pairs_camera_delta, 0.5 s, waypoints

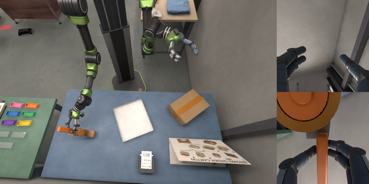R -485 278 904, -10 97 -22, 93 2 -36, 16, tips 0 -18 145, 12 16 145, -12 15 147. L 221 -170 577, 37 84 -39, 93 -33 15, 75, tips 0 47 145, 12 -45 147, -12 -45 147. Base. Camera 1910, -3 -42 -91

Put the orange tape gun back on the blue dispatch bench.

R: position x=-55 y=+17 z=+49 rotation rx=+2.6 ry=+9.1 rz=+3.8 grip=-15 thumb thumb_x=+0 thumb_y=+19 thumb_z=-8 index index_x=+0 index_y=-22 index_z=-11 middle middle_x=+0 middle_y=-10 middle_z=-3 | L: position x=+0 y=+0 z=+0 rotation rx=-0.1 ry=-0.1 rz=+0.0 grip=+1 thumb thumb_x=+0 thumb_y=+0 thumb_z=+0 index index_x=+0 index_y=+0 index_z=+0 middle middle_x=+0 middle_y=+0 middle_z=-1 | base forward=+0 left=+0 turn_left=+0.0
